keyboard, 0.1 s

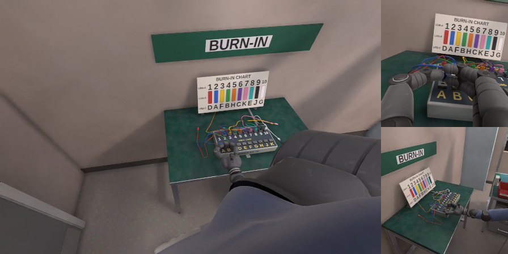R 195 859 585, -16 11 98, 98 -5 17, 0, tips 0 -13 158, 15 6 158, -15 12 162. Base. Head -35 50. Camera 953, 0 77 64, 100 0 0

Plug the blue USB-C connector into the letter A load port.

-
